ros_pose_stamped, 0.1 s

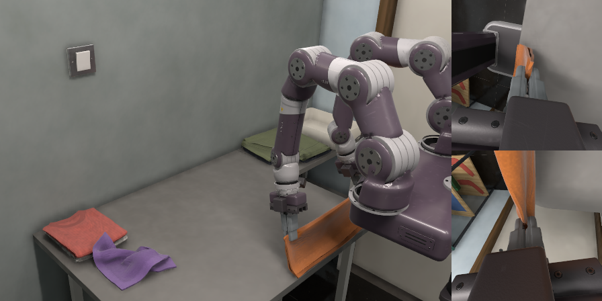R 288 -227 895, -32 -33 -89, 94 -2 -34, 5. L 300 157 890, -28 14 -95, 96 -2 -29, 7. Base. Camera -297 1094 1667, 61 -67 -43, -73 -68 2
right_pose: {position: {x: 0.2879, y: -0.2269, z: 0.8945}, orientation: {x: -0.673, y: -0.701, z: 0.237, w: 0.002}}
right_gripper: {position: 0.0049}
left_pose: {position: {x: 0.3003, y: 0.1572, z: 0.8902}, orientation: {x: -0.711, y: -0.685, z: 0.054, w: 0.151}}
left_gripper: {position: 0.0070}
base: {forward: 0.0000, left: 0.0000, turn_left: 0.000}

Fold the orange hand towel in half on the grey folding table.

right_pose: {position: {x: 0.2987, y: -0.2276, z: 0.8861}, orientation: {x: -0.673, y: -0.701, z: 0.235, w: 0.000}}
right_gripper: {position: 0.0000}
left_pose: {position: {x: 0.3108, y: 0.1571, z: 0.8810}, orientation: {x: -0.712, y: -0.684, z: 0.060, w: 0.152}}
left_gripper: {position: 0.0079}
